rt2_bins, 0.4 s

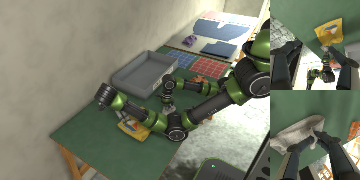R 504 17 57, 7 -52 -85, 10 -85 52, 0, tips 0 -9 146, 12 5 148, -12 6 148. L 563 404 266, -20 -31 -93, 83 -56 1, 75, tips 0 46 145, 12 -46 147, -12 -45 146. Base. Camera 53 947 1004, 49 -61 -62, -80 -59 -4

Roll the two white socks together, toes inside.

0 129 127 134 173 134 129 255 128 128 128 128 128 128 128 128 128 128 128 128 128 128 128 103 128 128 128 128 128 128 128 128 128 128 128 128
